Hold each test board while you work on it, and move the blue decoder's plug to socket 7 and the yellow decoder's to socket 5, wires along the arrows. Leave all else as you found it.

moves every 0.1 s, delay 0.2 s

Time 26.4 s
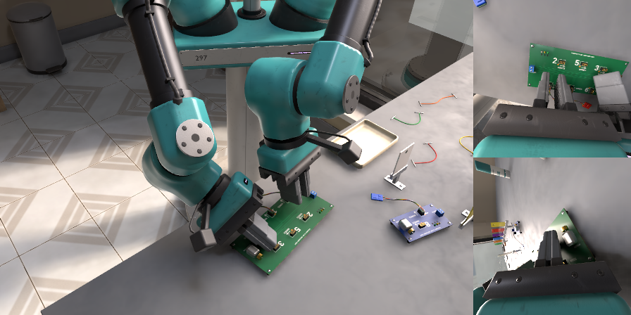C542 R514632348575557468435572475000 L526630370519597484434500425013

hold
R501513499 L500502500
R501514499 L500504499501500500500
L500505499
L500505500
L500504500
R501515500 L500503499
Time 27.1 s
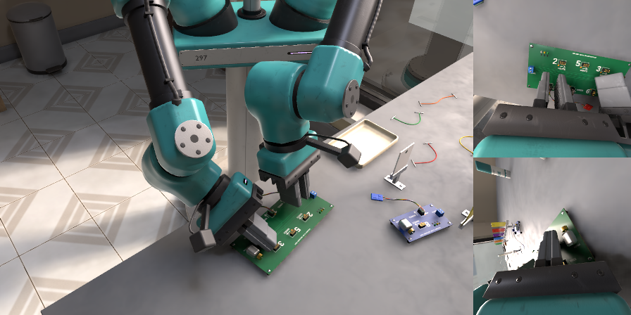C542 R514632348576557468435572475000 L526631370519597484434501425013

hold
hold
L500500500500500500487
hold
hold
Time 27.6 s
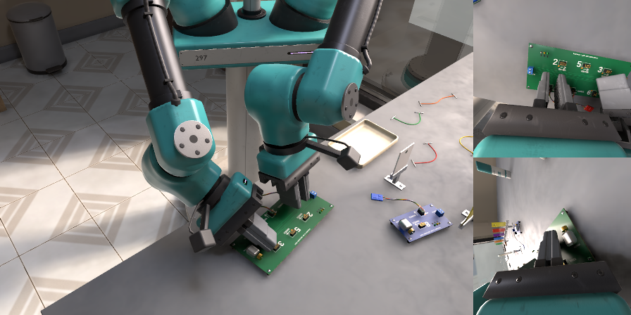C542 R514632348576556468435572475000 L526632370519597484434501425013

hold
hold
hold
hold
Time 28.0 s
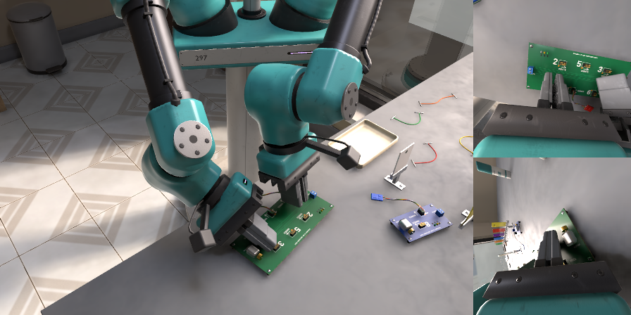C542 R514632348576556467436572475000 L526632370519597484434501425005

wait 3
L501500499
L501498499
L500497499
L500496499
L500495499
L500494500
L500494500
L500497499
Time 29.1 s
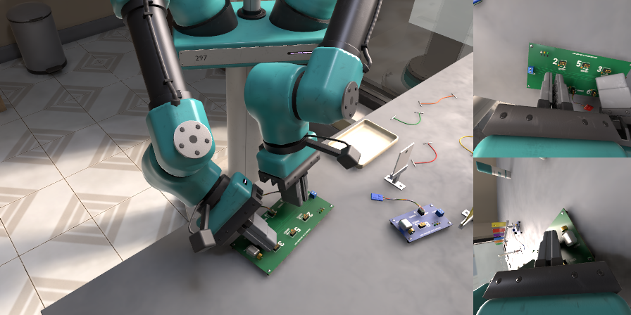C542 R514632348576556467436572475000 L526631370519597484434501425005

L500499499
hold
hold
hold
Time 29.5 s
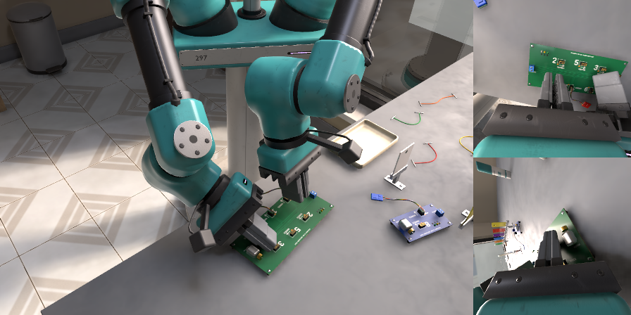C542 R514632348576556467436572475000 L526629370519597484434501425005

hold
hold
hold
hold
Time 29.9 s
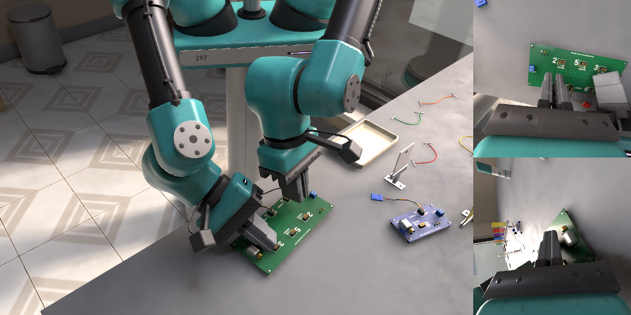C542 R514632348576556467436572475000 L526629370519597484434501425005

hold
hold
hold
hold
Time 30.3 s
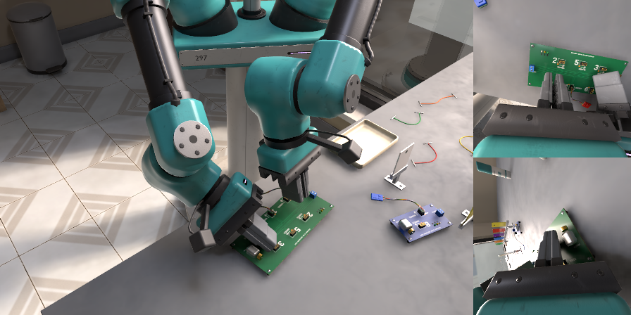C542 R514632348576556467436572475000 L526629370519597484434501425005

R501510500 L500496501496500501500
R501505500 L499491502491499502500
R500496499 L498485503485498504500
R498487499499500502500 L497481504481496505500
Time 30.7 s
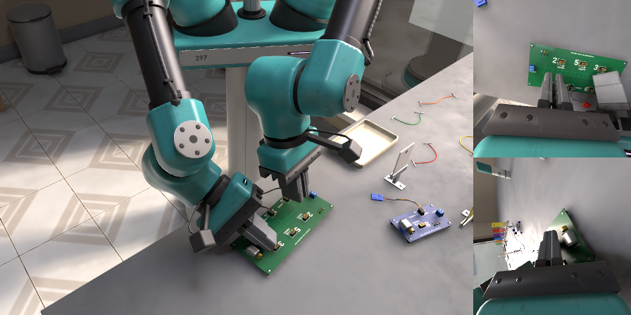C542 R514632348576557467435572475000 L526629370519597482434499425005

R490479497 L496477504481493506500
R482475496499500501500 L495477502484489507500
R475478497497500501500 L495480496492483508500
R470482501494499502500 L495482490499477509500
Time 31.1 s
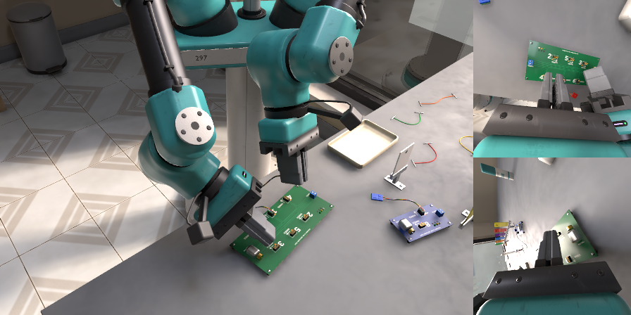C542 R512626347575558467434571474000 L525621371514590459440475424005

R469487507491499504500 L495487486503475509500
R471490512488499505500 L495490485503474510500
R475495514488499506500 L496495484502474510500
R479498515488499507500 L496497482502475510500
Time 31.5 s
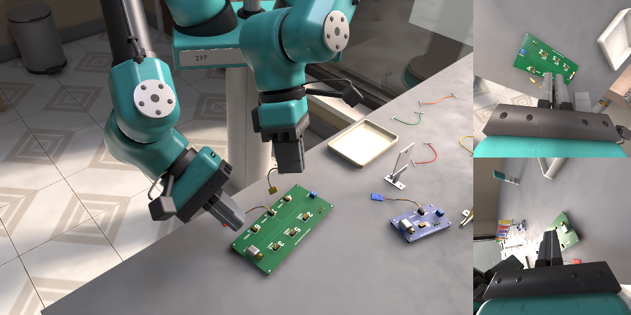C542 R499618348573557463432566468000 L522613368517590459471465411005

R486502515489499508500 L496499481502475510500
R493505513490499508500 L496499481502475510500
R507509504493499507500 L495500482502475509500
R519512495496499506500 L495501482502475509500
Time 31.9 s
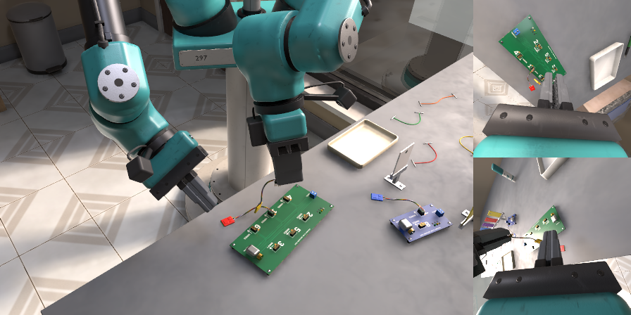C542 R490617354568557453426551456000 L521611360517593469513467407005

R524512491498499503500 L495503482502475510500
R522509490498500501500 L495504482501476509500
R518507491 L496505485501480508500
R515505493500500500500 L497505489501484506500
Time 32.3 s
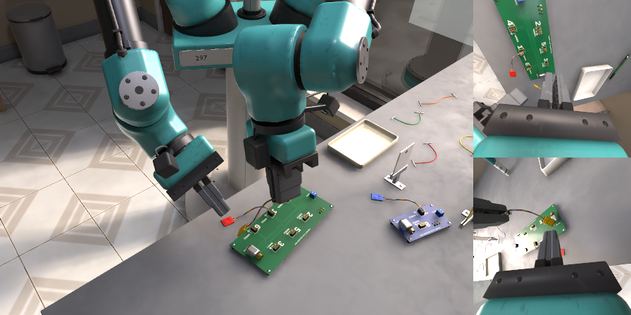C542 R497621353564558449423541451000 L519611352513597478552475419005

R510504495 L498505493501488504500
R506502497 L498505496500492503500
R504501498 L499503498
L499501499500499501500
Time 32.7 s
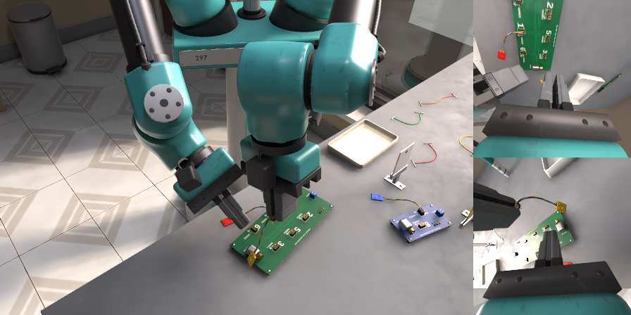C542 R503624350563558449423541451000 L517614347510598483574482435005

L500500500
hold
hold
hold
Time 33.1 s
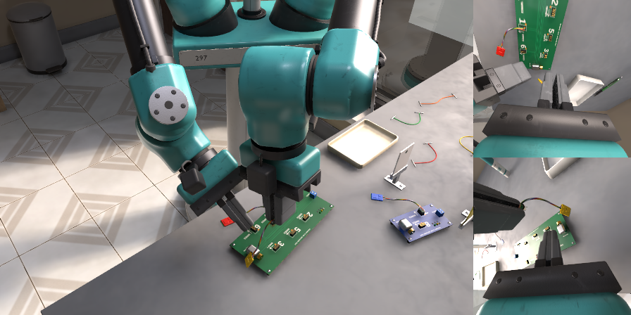C542 R504624350563558449423541451000 L517614346508598483576483437005

hold
hold
hold
R503506498 L502508504
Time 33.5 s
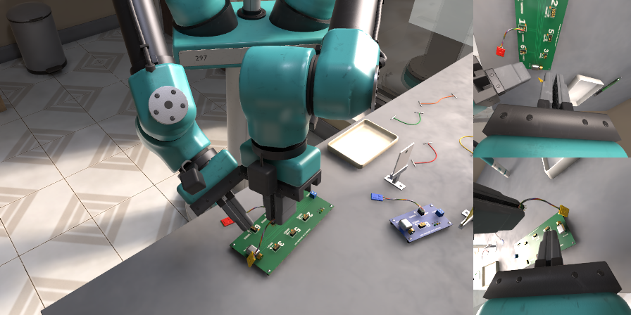C542 R504624350563558449423541451000 L517614346508598483576483437005

R505512496 L505516508501499500500
R505514497 L512524514505499499500
R502511498 L516527519510500498500
R501511499 L517524519516501496500
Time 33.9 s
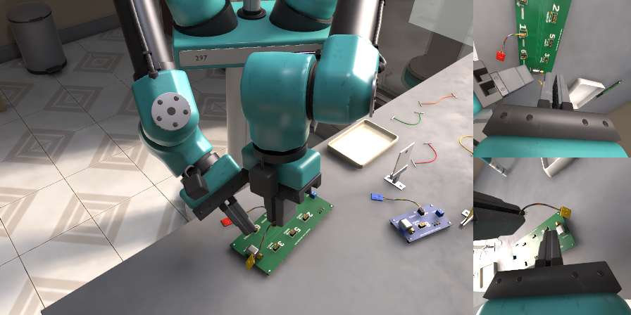C542 R505627349563558449423541451000 L518618348508598484576483438005

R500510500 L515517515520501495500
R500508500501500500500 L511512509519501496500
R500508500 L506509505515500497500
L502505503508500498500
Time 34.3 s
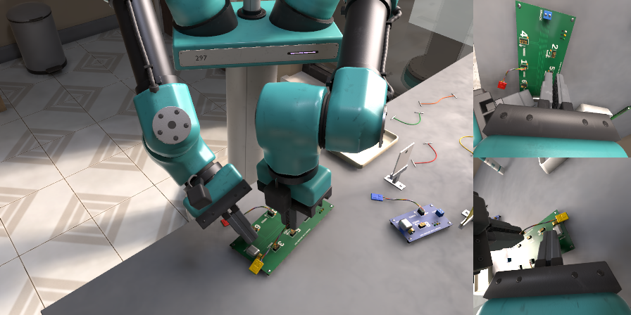C542 R506630348564558449423541451000 L525628356513599506575494435005

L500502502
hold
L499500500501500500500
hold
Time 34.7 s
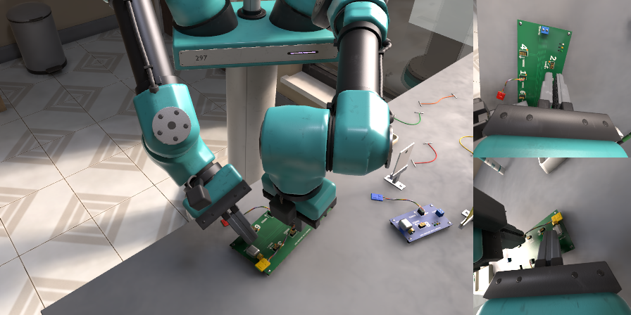C542 R506630348564558449423541451000 L527630357516597519575500434005

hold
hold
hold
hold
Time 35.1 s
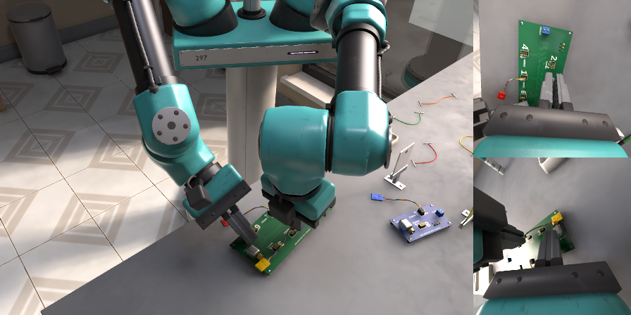C542 R506630348564558449423542451000 L526630357516597520575501434005

R500506500
R500504501 L501500501
R501504504 L501500504501500498500
R502504509 L502499506503500497500
R503504514 L501499509504500497500
R503504515 L503499510504500497500
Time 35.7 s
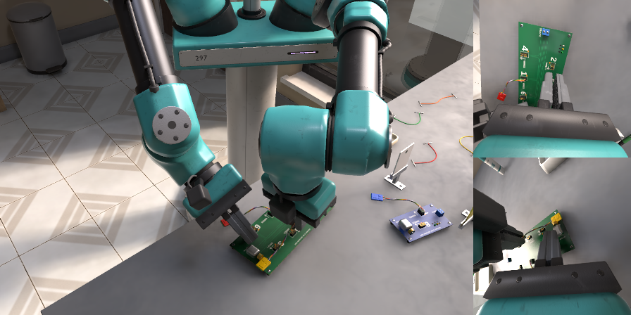C542 R506630349564558449423541451000 L527630358517596520575500434005

R503504514 L503498510504500496500
R503505512 L502499509504499496500
R502507507
R501509503 L501500501
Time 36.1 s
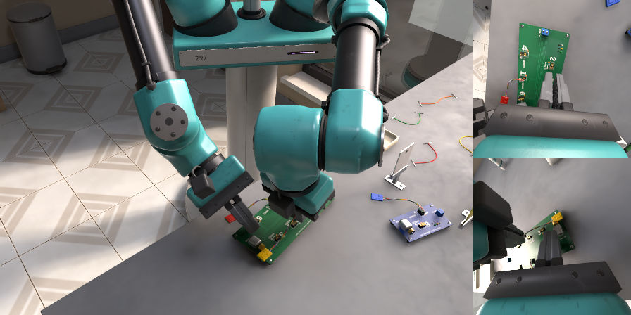C542 R507630354563558448423541451000 L528629362522594526575501434005

R501510502
hold
hold
hold
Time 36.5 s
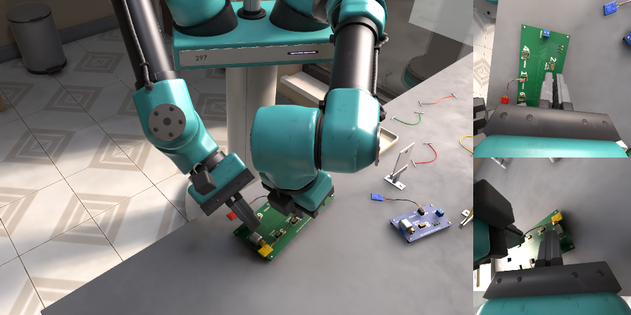C542 R507630355564557448423541451000 L528629364523593528576501435005

R501510502
hold
hold
hold
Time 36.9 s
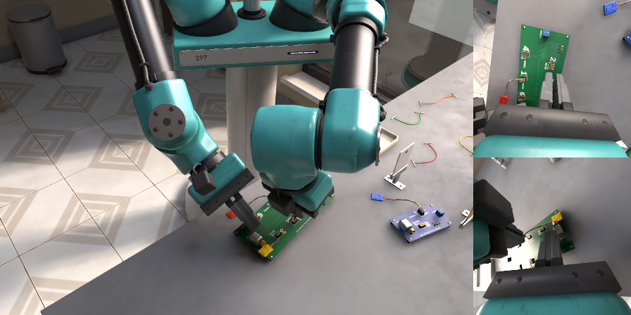C542 R507630355564557448423541451000 L528629364523593528576500435005

hold
hold
L499502500501501500500
L499503500
